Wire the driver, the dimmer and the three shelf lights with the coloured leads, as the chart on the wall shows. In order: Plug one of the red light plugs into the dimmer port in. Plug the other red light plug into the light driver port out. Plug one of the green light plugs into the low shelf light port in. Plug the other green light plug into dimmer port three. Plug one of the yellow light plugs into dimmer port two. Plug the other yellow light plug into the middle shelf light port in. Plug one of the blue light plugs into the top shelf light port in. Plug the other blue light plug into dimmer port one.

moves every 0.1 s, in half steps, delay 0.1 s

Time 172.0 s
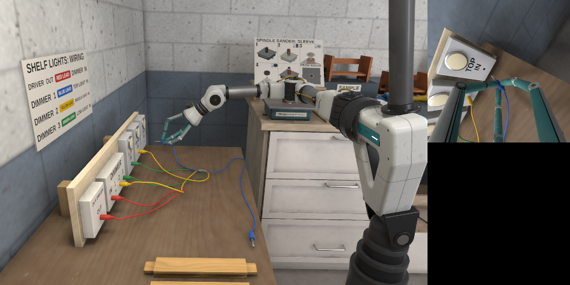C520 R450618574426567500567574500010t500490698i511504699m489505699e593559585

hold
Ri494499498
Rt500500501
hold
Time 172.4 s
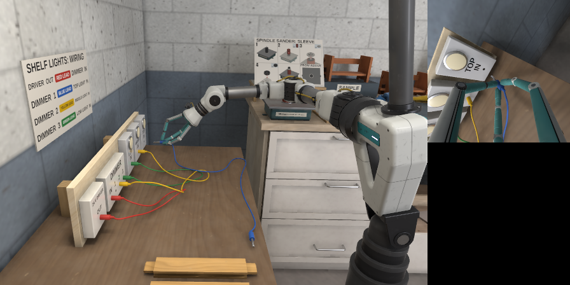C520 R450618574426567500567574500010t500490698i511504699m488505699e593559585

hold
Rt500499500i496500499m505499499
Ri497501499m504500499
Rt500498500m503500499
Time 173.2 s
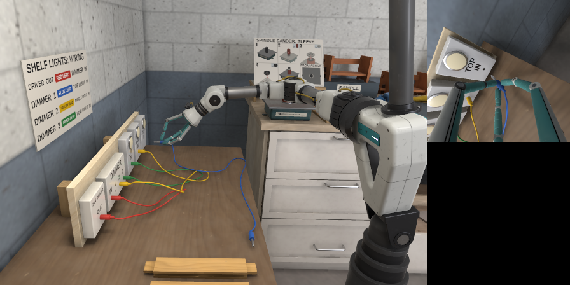C520 R450618574426567500567574500013t500488699i512506699m488506699e593559585

Ri499501501
Rm502501500
R503496498i498500499
hold
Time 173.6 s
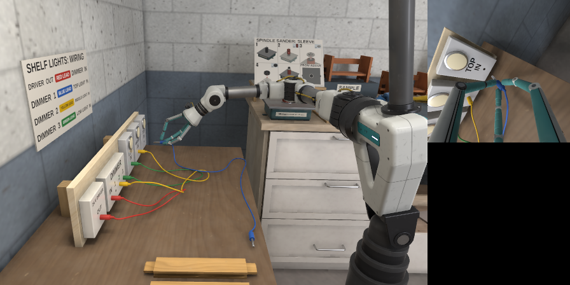C520 R450618574426567500567574500015t500487700i513507700m488507700e593559585

R498496497i497500499m503500500
R492496496500498500500m503499499
R482496496500498503500
R475496496500496503500i497499499
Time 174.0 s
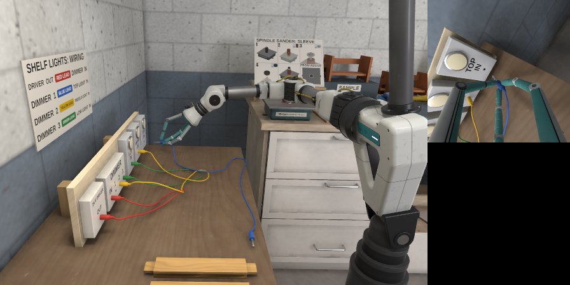C520 R450618574426567500567574501015t500487700i512507700m488508700e593559585

R469496498501496504500m503499499
R468496497
R470496497m504499499
R475496496
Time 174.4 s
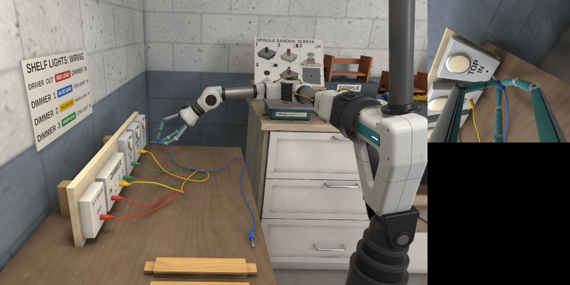C520 R445618574425566498566575502014t500487700i512507700m488507700e589560585

R480496497i496499499
R482496496
R485496496
R485496496
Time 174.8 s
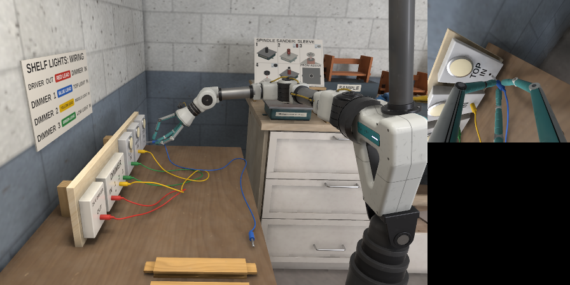C520 R441618574425566498566575502014t500487700i512507700m488507700e585560584

R485498496
R483496498m504499498
R482496496i496499498
R485496496m505499498
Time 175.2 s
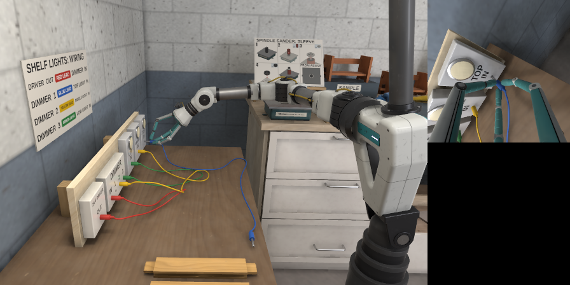C520 R438618574425566498566575502014t500487700i512507700m488507699e582560582

R488496497
R490496497i495498499
R492496496i495498499m505498499
hold
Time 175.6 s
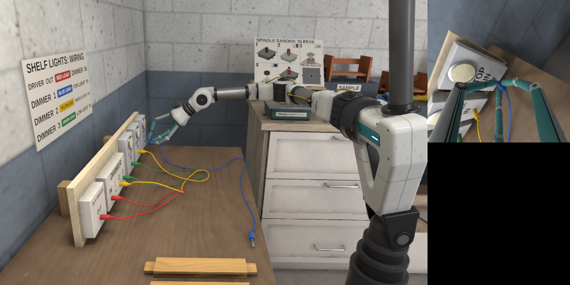C520 R436618574425566498566575502014t500487700i512507699m489507699e580560582

hold
hold
Rt500497500i498500499m502499499
Rt500495500i500501499m499501499
Ri501502499
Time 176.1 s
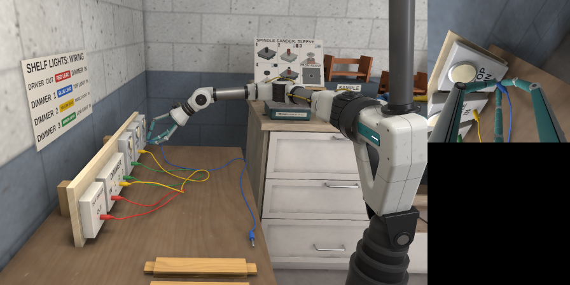C520 R436618574425566498566575502015t500486700i512507699m488507699e580560582

Ri501502500m499501499
Ri501502500m499501500
R509500498499500506500i502501501m498501501
R518504497500500513500m498501501
R530508497498502524500
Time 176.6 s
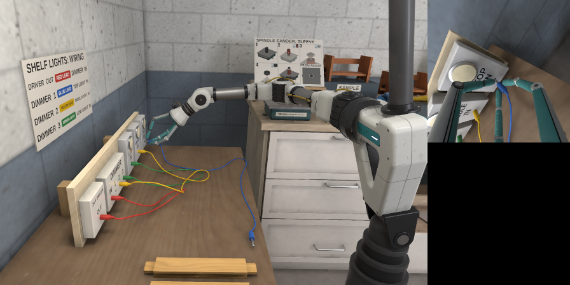C520 R435618574424565498565576502021t500482700i514509699m486508699e580560582

R539512496500504533500i501500500
R539512496500504533500
R535508494499502528500
R524504492499500518500
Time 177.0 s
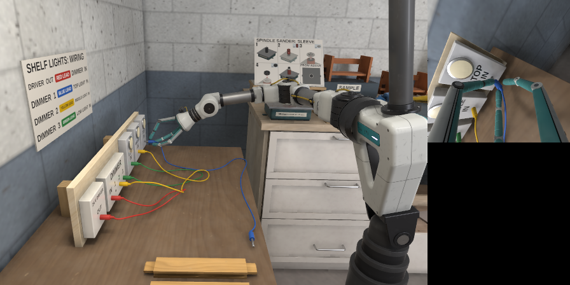C520 R440619574415552500552585501023t500482700i515509699m485509699e590562585

hold
hold
hold
hold
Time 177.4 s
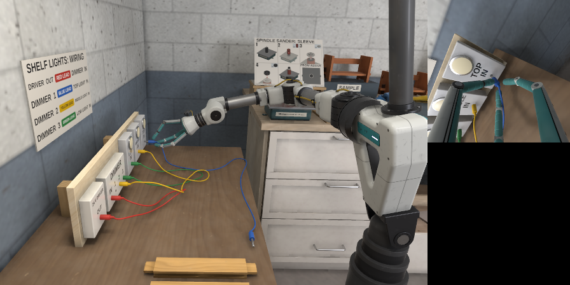C520 R442619574412547500547588500023t500482700i515509699m485509699e592562585

hold
hold
R502496493
R503496490
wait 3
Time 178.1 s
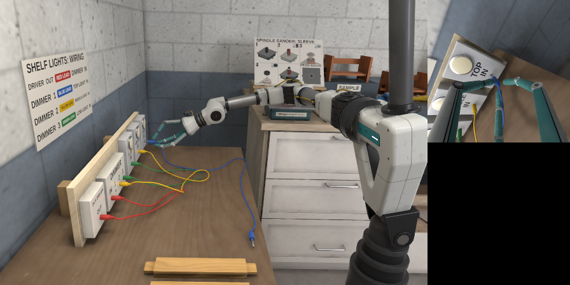C520 R442619574412547499547588500023t500482700i515509699m485509699e592562585

hold
Rt500505500i496497500m504497500
hold
Rt500505500m504497500
Rt500501500i496498500m504498500
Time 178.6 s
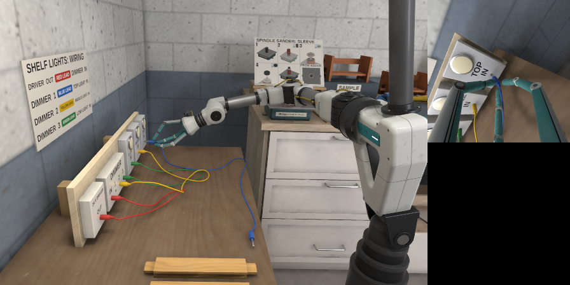C520 R442619574412547499547588500016t500486700i512507699m488507699e592562585

Ri496498500m504498500
Ri496498500m504498500
Ri496498500m504498500
Ri500500499m505497500
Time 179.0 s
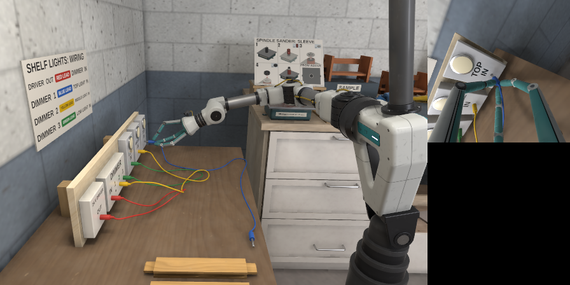C520 R442619574412547499547588500010t500486700i509505700m492504700e592562585

R501496494m505497500
R496494495i500500499m506497499
R491492494m507497499
R485490494t500505498i495498498m506496497
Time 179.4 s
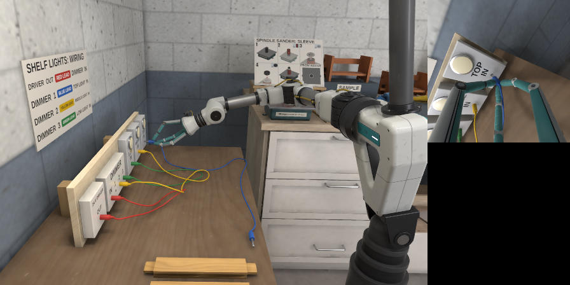C520 R441619574412547499547588501008t500486700i510506699m495503700e592562585

R481490494t500509497i490494496m511493495
R476490495t500509497i489493496m511492494
R476492495
R476494495
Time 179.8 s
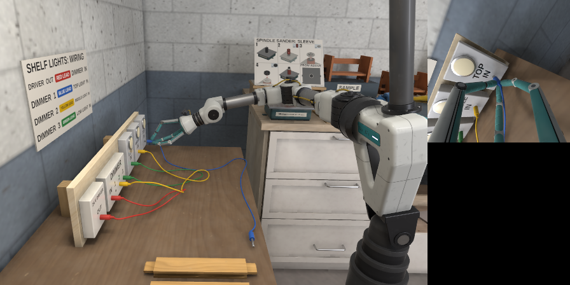C520 R439619574412548499548588501006t500490698i509506699m496504699e589562585

R475494496e472498493
R471494494
R472494496
hold
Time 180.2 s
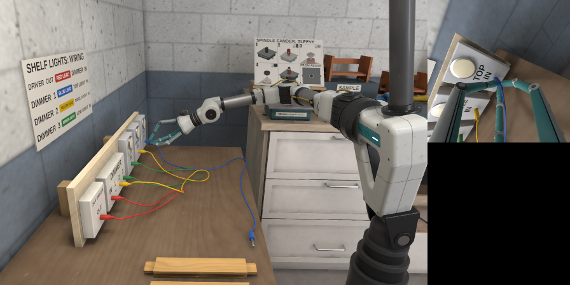C520 R436619573412548499548588501006t500490698i509507699m496505699e586562584

R490494497
R498494497
R502494496
R506494495
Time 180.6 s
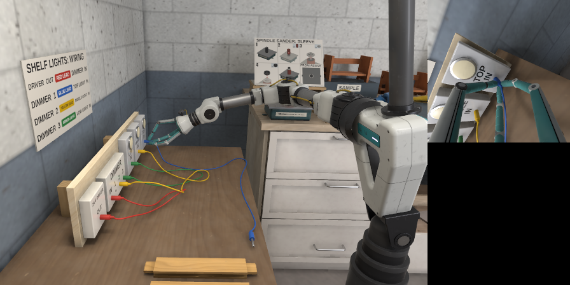C520 R436619574412548499548588501006t500490698i509507699m496505699e586562584

R508494497
hold
R505494496
hold
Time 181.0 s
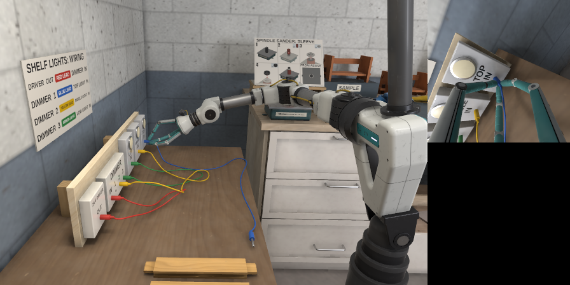C520 R436619573412547499547588501006t500489699i509506699m496504699e587562584

hold
Rt500505498i491494496m509493496
Rt500500499i498498498m501498498
Rt500494501i505502500m491504500
Rt500492501i508503500m488506500
Rt500492502i508504501m488506501
Rt500496500i504502500m494503500
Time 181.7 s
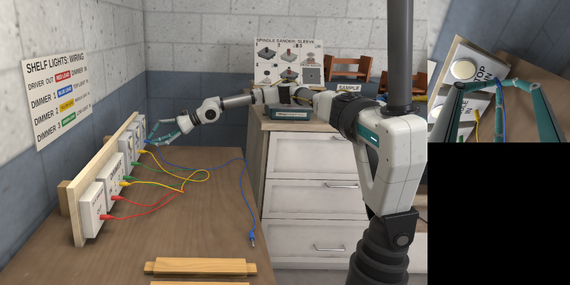C520 R436618574412547499547588500021t500483699i515508699m486508699e587562584

Rt500499500i501501500
hold
R507492492
R512482493499500496500
R523468490500500490500
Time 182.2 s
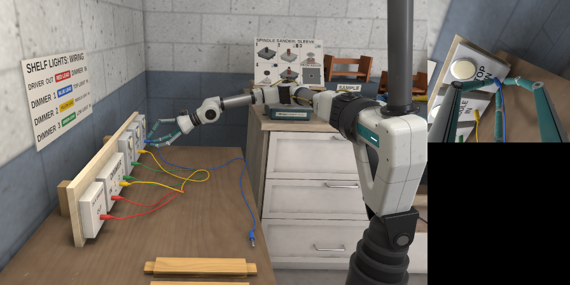C520 R436618574412547499547588500027t500480700i517510699m483510699e588562584

R536452485501498484500
R553446468501490482500
R569446445503482480500
R581456421501474482500
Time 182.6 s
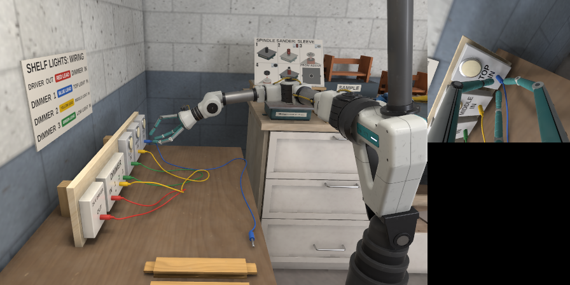C520 R442612571416554498554584502027t500480700i517510699m483510699e592560585

R584466402502466486500
R582478393502462489500
R579488388501460492500
R577492387502460493500
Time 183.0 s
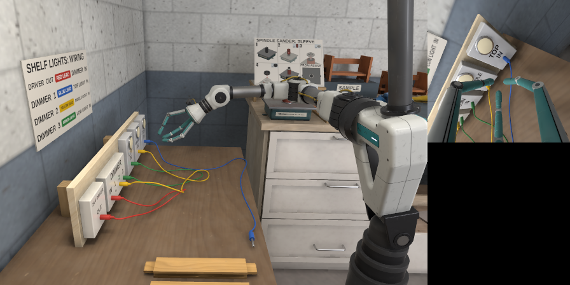C520 R454608557421560485559580512027t500480700i517510699m483510699e600560587

R576496385501460494500
R577498382501460494500
R575498383501460494500
R575498383502460496500
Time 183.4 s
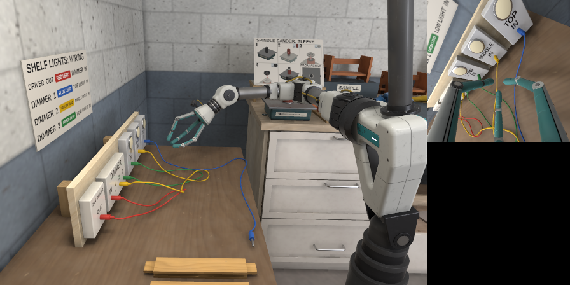C520 R464608541427562472558578523027t500480700i517510699m483510699e603560587

R575498383502458496500
R575498383502458496500
R575498383502458496500
R572498383500460497500
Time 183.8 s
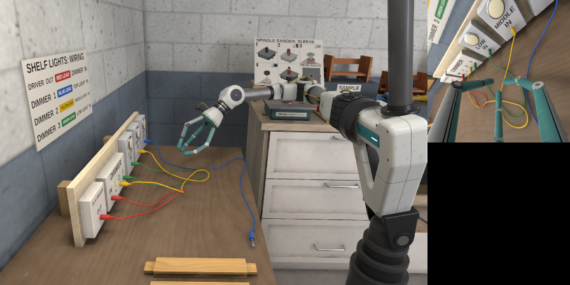C520 R476608522436564458553577536027t500480700i517510699m483510699e605560587

R574498382500460497500
R572498383500460497500
R574500382502460499500
R574500382502458499500
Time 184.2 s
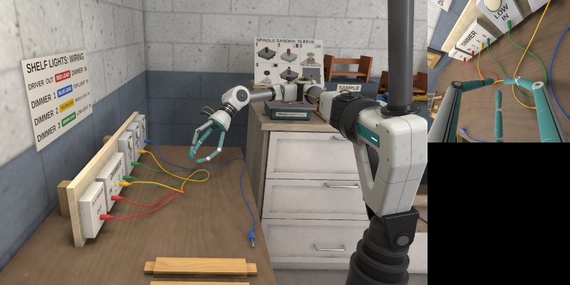C520 R487609504447565446546576547027t500480700i517510699m483510699e604560587

R574500382500460500500e465498496
R572498383500460500500e458496494
R572498383499460498500e451494492
R574500382502460499500
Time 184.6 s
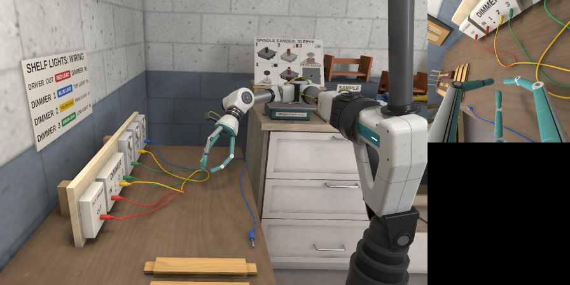C520 R499609486459566437535575556027t500480700i517510699m483510699e599560586

R574500382502460499500
R574502382500460500500
R574506382500460500500
R571512381500460500500
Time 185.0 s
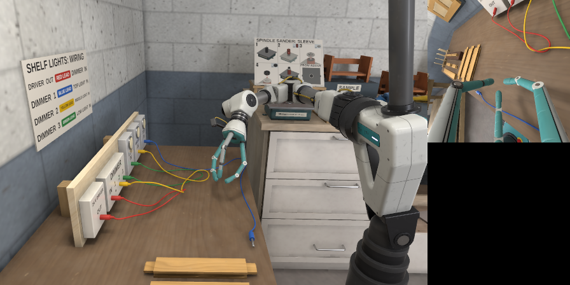C520 R512610465475566429521575563027t500480700i517510699m483510699e586560584

R571520381500460500500
R565528391502462499500
R558536404502468499500e414512459
R548538424502474499500e431512465
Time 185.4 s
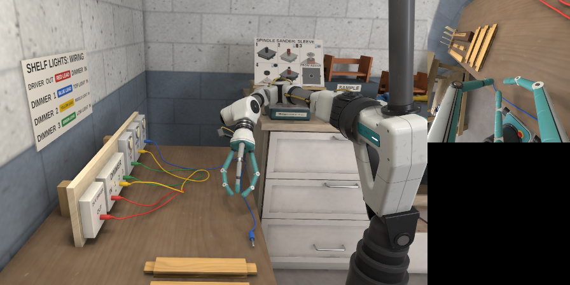C520 R523613447491567426508574566027t500480700i517510699m483510699e570561578

R535536444500482500500e451512472
R525528464500488500500e471510484
R515520476500492500500
R511512484
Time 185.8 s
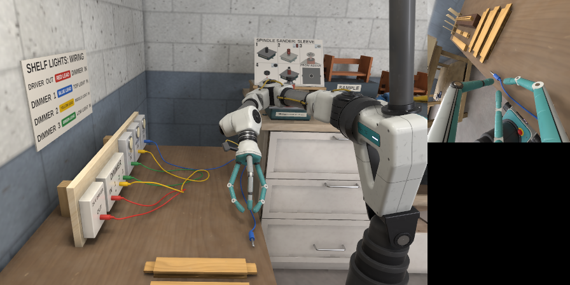C520 R528618439498567426502574567027t500480700i517510699m483510699e564562574

hold
hold
hold
hold
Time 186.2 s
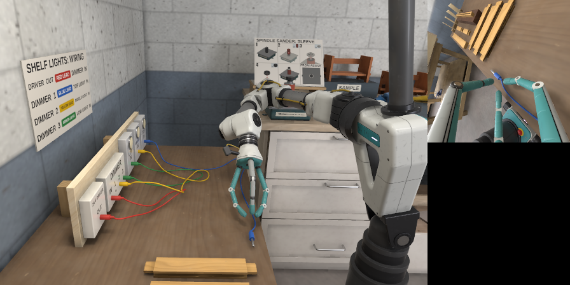C520 R529620438499567426501574567027t500480700i517510699m483510699e562562573

hold
hold
R502498499
R501500502
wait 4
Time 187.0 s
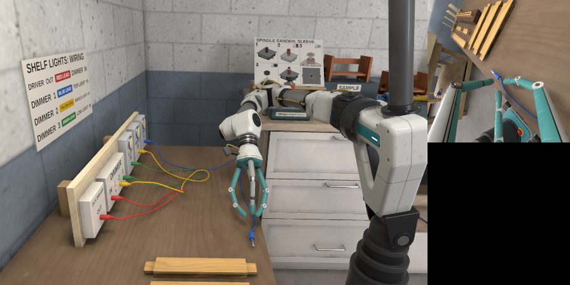C520 R529620438500567426501574567027t500480700i517510699m483510699e563562574

R503500490
R502502483
R502508469
R500512457
R499520448
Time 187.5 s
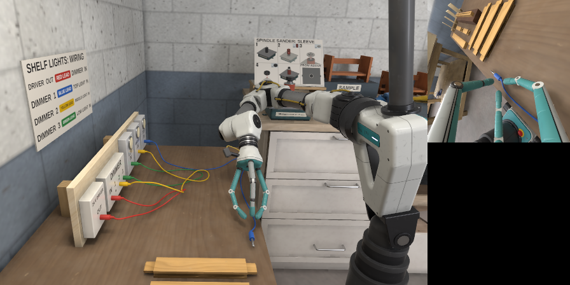C520 R529621435500567426501574567027t500480700i517510699m483510699e559563571

R499526446498500501500
R501528454
R501526464
R503522478
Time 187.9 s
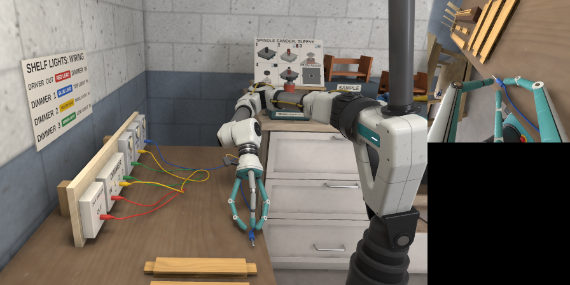C520 R529626428500567426501574567027t500480700i517510699m483510699e552564566

R502518486
R503514490
hold
hold
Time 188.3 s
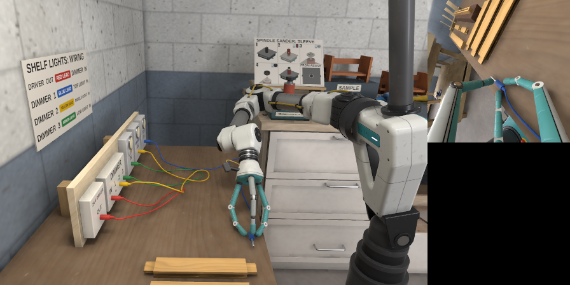C520 R529628426499567425501575567026t500480700i517509699m483509699e551565565

Ri500501501m500501501
hold
Ri500502501m500502501
hold
Ri501503501m500503501
Rt500503500i498501501m503501501
Rt500505500i496499500m504499500
Rt500505500i495499500m505499500
Rt500502499i496499499m504499499
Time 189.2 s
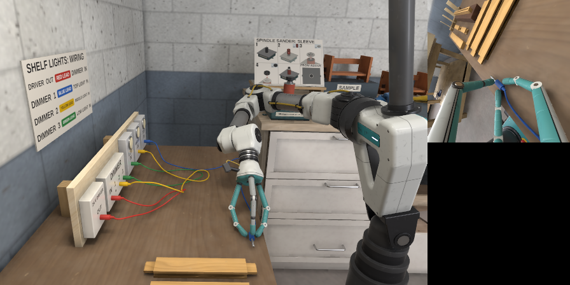C520 R529628426499567425501575567019t500484700i514507699m486507699e550565565

Rt500505498i492497498m508497498
hold
Rt500504499m507497498
Ri494498498
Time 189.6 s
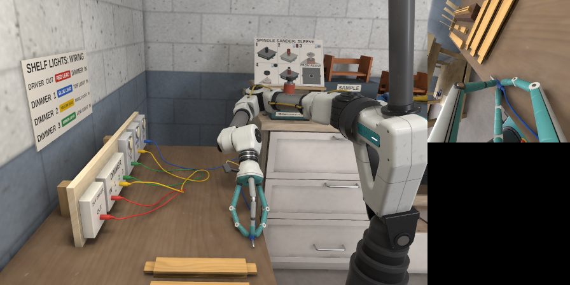C520 R529629426499567425501575567011t500489698i512505699m488505699e550566565

hold
hold
hold
hold
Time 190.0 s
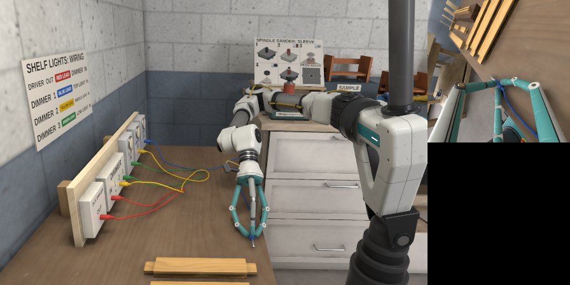C520 R529629426499567425501575567011t500490698i512504699m489505699e550565565

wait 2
R502494499
R502490499
R502484499
R503474498
R503464498e505484504
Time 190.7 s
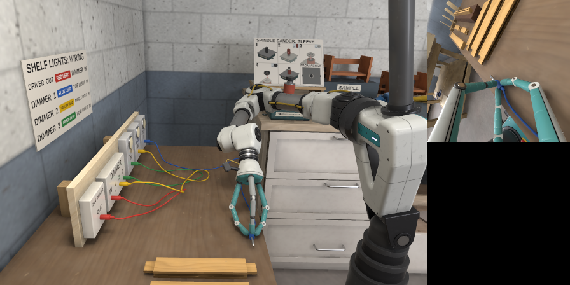C520 R529627426499567425501575567011t500490698i512504699m489505699e551565565

R503456498e505478504
R503452498
R503460498
R502468496
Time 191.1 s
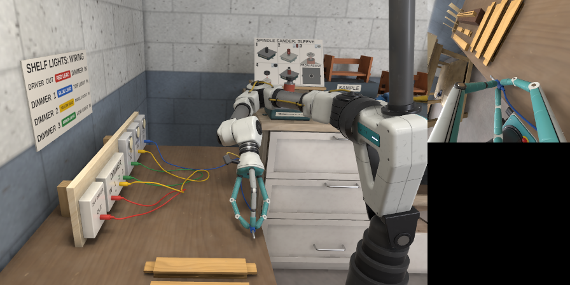C520 R529620426499567425501575567011t500490698i512504699m489505699e551561565

hold
hold
R502494499
R502496499
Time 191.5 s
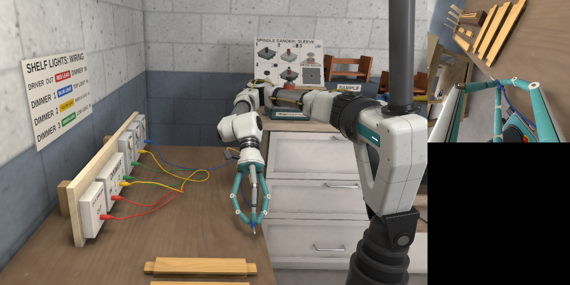C520 R529618426499567425501575567011t500490698i512504699m489505699e551560565

hold
hold
R496490501500504500500
R488482504500510500500
R474470512500518500500
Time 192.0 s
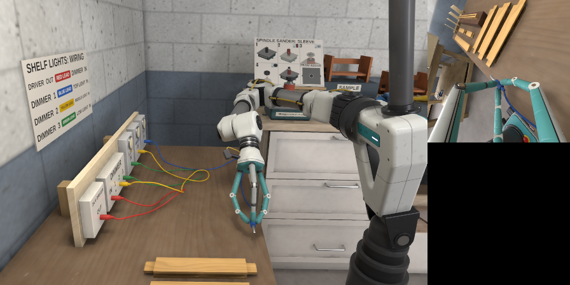C520 R528617426498567425502575567011t500490698i512504699m489505699e551560566

R464464519500526500500
R450466527502536499500
R441470532502544499500
R432480533500548500500e524464515
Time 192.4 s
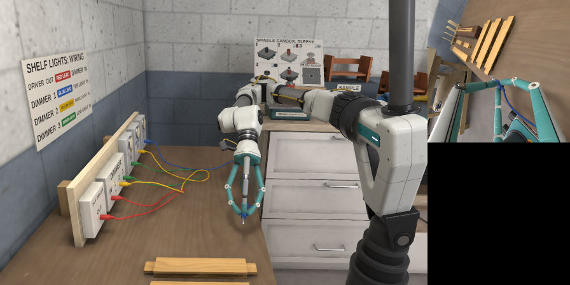C520 R520612430487567427513574566011t500490698i512504699m489505699e555555568

R431488535501550502500
R426494535501550502500
R428496534501552502500
R426496535500552500500
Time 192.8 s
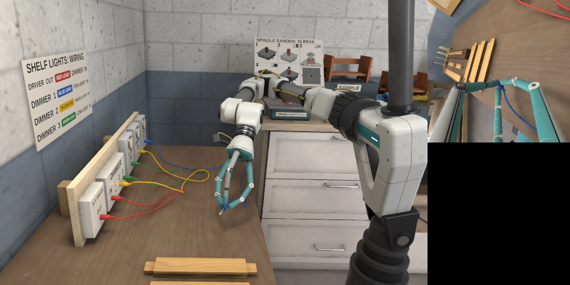C520 R508611437468567433529574560011t500490698i512504699m489505699e556550569

R426496535500552500500
R425496534500552500500
R425498534501552502500
R425498534501552502500e477490480
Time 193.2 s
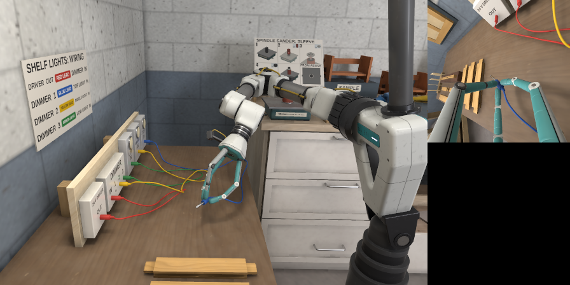C520 R495611443452567444544574550011t500490698i512504699m489505699e555549568

R425496534501552502500e472490473
R424496532501552502500e467488470
R424496532500552500500
R424498532500552500500
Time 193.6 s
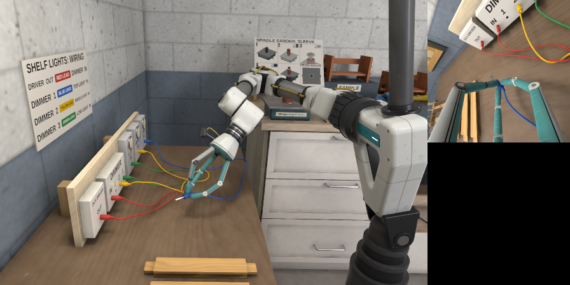C520 R483611449438567459556574537011t500490698i512504699m489505699e550547564

R423498531500552500500
R423496531501552502500
R423496531501552502500e454496452
R423498531501552502500e453494448
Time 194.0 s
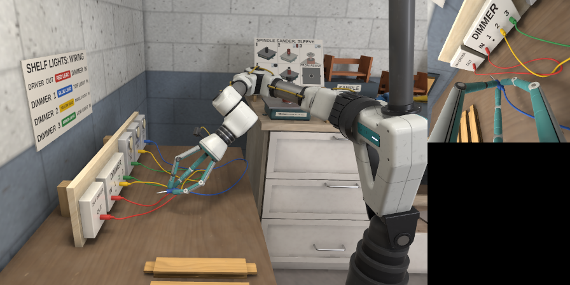C520 R472611455431567474563574522011t500490698i512504699m489505699e545547559

R420500530501552502500
R422510526501546502500
R426520521501538502500
R438528514
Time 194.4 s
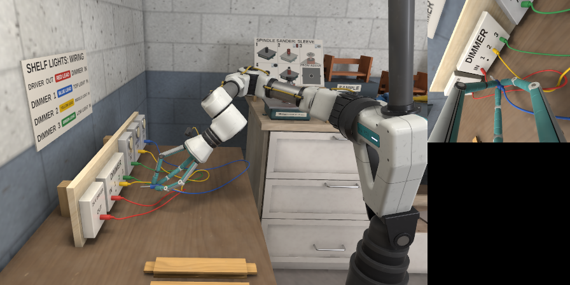C520 R459612461426567493567574506011t500490698i512504699m489505699e538546551

R453528508500514500500
R471522502
R484516499t500502500i493498498m507498498
R492508499
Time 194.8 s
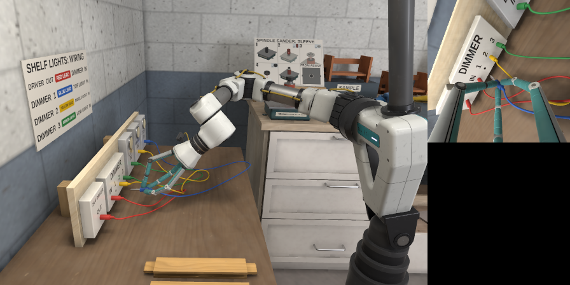C520 R452617463426567499567574500010t500490698i512504699m489505699e534549546

R496504498501500502500
hold
Rt500501500
Ri494499498m506498498
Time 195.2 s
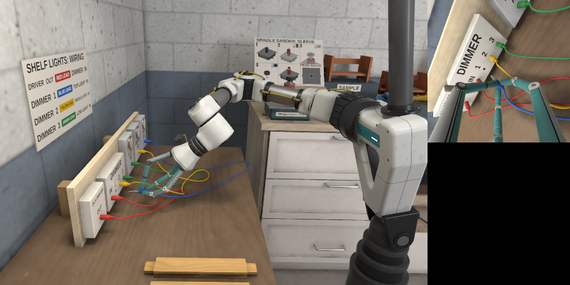C520 R451618463426567500567574500010t500491698i512504699m489505699e533550546

Rt500500501i495499499m506499499
Rm505499499
Rt500499500i496500499m504499499
Ri496500499m504499499
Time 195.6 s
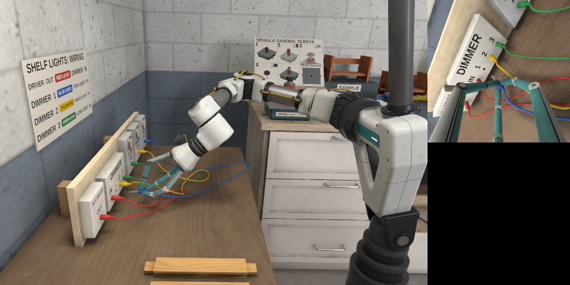C520 R451618463426567500567574500011t500490699i512504699m489505699e533550546

R496498498500500503500t500499500
R488498497501502504500i496500500m503500500e498500497
R475498496500504507500i497500500e493502490
R465498496500504510500e492504489
